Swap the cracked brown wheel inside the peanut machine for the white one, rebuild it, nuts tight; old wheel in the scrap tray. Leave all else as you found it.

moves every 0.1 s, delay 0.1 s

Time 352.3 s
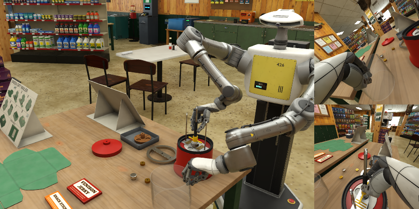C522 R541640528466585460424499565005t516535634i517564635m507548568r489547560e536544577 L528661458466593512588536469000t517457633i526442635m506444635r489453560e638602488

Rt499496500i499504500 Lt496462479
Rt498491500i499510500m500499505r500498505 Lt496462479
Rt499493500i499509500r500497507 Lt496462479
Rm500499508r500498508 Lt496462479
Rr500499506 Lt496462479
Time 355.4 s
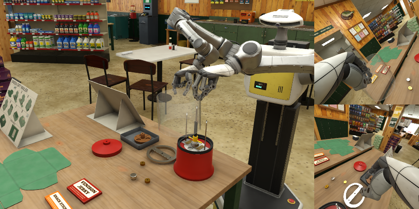C522 R521607564486594470409499541017t515527634i516574635m507547580r489543571e525528645 L536578483464593490589537525000t517457633i526443635m507444635r489453560e664547474

R478527540508491499500 L519496554501488500500t496462479
R479528539508491499500e500519540 L519499555501488500500t496462479e483488511
R480529538508490498500e503518538 L519500555500488500500t496462479e479484515
R480528538508490498500 L519500555500488499500t496462479
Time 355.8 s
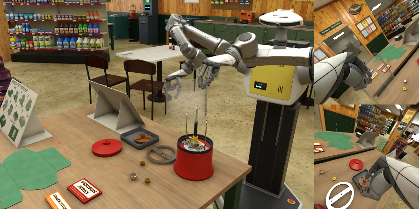C522 R512619581492597479404498527017t515527634i516574635m507547580r489543571e525536664 L543577504466593485583538542000t517457633i526443635m507443635r489453560e659542478

R480528539508491499500 L519501555500488499500t496462479
R480528539508491499500 L519501555500488499500t496462479
R479529538507490499500 L519500555499488499500t496462479e466479532
R480528537507490499500 L518500550499489499500t496462479e468479534
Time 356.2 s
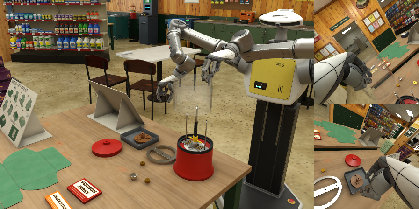C522 R505630595497599488401498515017t515527634i516574635m507547580r489543571e528543676 L550577523468593480576538554000t517457633i526443635m507443635r489453560e651537485

R482526536507491499500 L515500542500491499500t496462479e473484531
R485522530506493499500 L511505528500493499500t496462479
R489515521504495499500 L506517513t497462479
R494509512503497500500 L503530502t497462479
